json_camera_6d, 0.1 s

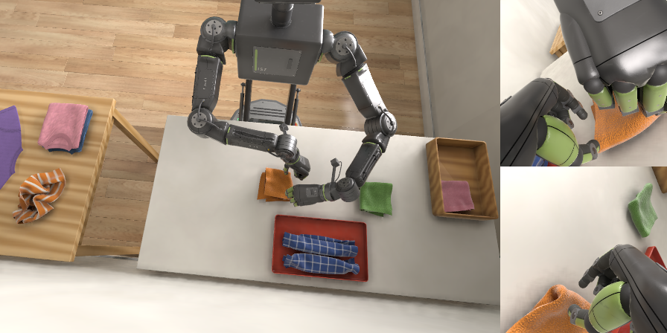R 166 25 1096, -26 50 82, 96 6 27, 14, tips 16 26 124, 16 67 125, 6 43 73, -10 40 65, -21 39 59. L 170 109 1070, -28 28 92, 96 7 27, 18, tips 15 -24 124, 15 -71 125, 6 -43 73, -10 -40 66, -21 -39 59. Base. Camera 1125, 0 -29 -96
{"right": {"position": [0.166, 0.025, 1.096], "rotation": [-0.087, -0.862, 0.500, 0.962, 0.058, 0.267], "gripper": 0.014, "thumb": [0.016, 0.026, 0.124], "index": [0.016, 0.067, 0.125], "middle": [0.006, 0.043, 0.073], "ring": [-0.010, 0.040, 0.065], "little": [-0.021, 0.039, 0.059]}, "left": {"position": [0.170, 0.109, 1.070], "rotation": [-0.014, -0.959, 0.282, 0.961, 0.065, 0.268], "gripper": 0.018, "thumb": [0.015, -0.024, 0.124], "index": [0.015, -0.071, 0.125], "middle": [0.006, -0.043, 0.073], "ring": [-0.010, -0.040, 0.066], "little": [-0.021, -0.039, 0.059]}, "base": [0.000, 0.000, 0.000]}

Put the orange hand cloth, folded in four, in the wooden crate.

{"right": {"position": [0.164, 0.028, 1.109], "rotation": [-0.106, -0.846, 0.523, 0.968, 0.033, 0.250], "gripper": 0.022, "thumb": [0.015, 0.021, 0.125], "index": [0.015, 0.073, 0.125], "middle": [0.006, 0.043, 0.074], "ring": [-0.010, 0.040, 0.066], "little": [-0.021, 0.039, 0.060]}, "left": {"position": [0.170, 0.112, 1.083], "rotation": [-0.031, -0.957, 0.290, 0.965, 0.046, 0.257], "gripper": 0.023, "thumb": [0.015, -0.021, 0.124], "index": [0.015, -0.073, 0.125], "middle": [0.006, -0.043, 0.075], "ring": [-0.010, -0.040, 0.067], "little": [-0.021, -0.039, 0.059]}, "base": [0.000, 0.000, 0.000]}
